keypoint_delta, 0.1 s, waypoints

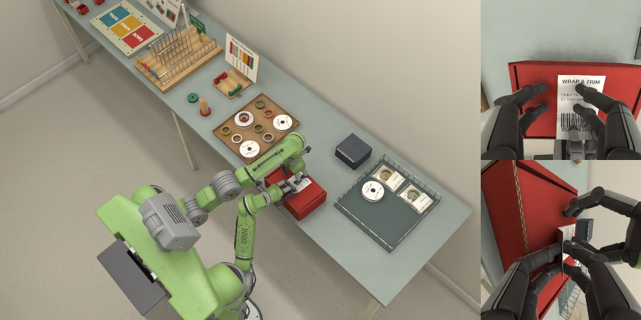R 62 1684 872, 67 52 53, 41 -85 33, 0, tips 18 -6 146, 18 6 146, -18 6 147, -18 -5 147. L 85 1690 941, 2 100 1, 62 -1 -79, 43, tips 18 29 146, 18 -29 146, -18 -29 146, -18 29 146. Base. Camera 1789, -8 85 52, 100 9 0

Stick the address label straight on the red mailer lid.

R498499500502498500502497500t500509496i500487493m500482491r501517491 L501510500501500497495500503t500500500i500500500m500500500r500501501 B499500500
